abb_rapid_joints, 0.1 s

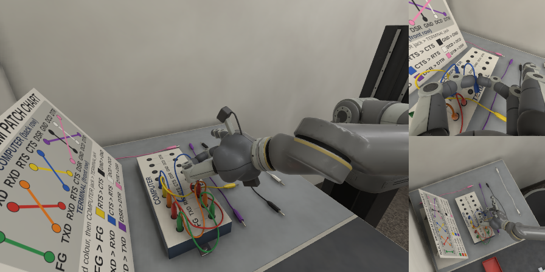R joints -84 75 -92 101 10 52 135, 664 80 932, 50 -74 -46, -82 -57 4, 3, tips 0 -16 158, 30 105 172, 0 10 160, -30 96 176. Torso joints 570. Base. Camera 766 480 1213, -26 -85 -46, -96 29 1
MoveAbsJ [-83.8,75.0,-91.8,101.5,10.1,52.4,134.9], vmax, fine, tool0;
g_MoveTo 2.5;
Set_thumb [0.0,-16.2,158.0];
Set_index [30.3,105.3,172.0];
Set_middle [0.0,9.7,160.0];
Set_ring [-30.3,95.8,175.8];
Set_torso [570.2];
Set_base [0.0,0.0,0.0];

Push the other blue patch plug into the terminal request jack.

MoveAbsJ [-80.4,80.5,-91.5,96.9,9.4,55.8,138.8], vmax, fine, tool0;
g_MoveTo 0.0;
Set_thumb [0.0,-12.6,155.4];
Set_index [30.3,106.0,171.1];
Set_middle [0.0,3.2,156.5];
Set_ring [-30.3,96.9,175.3];
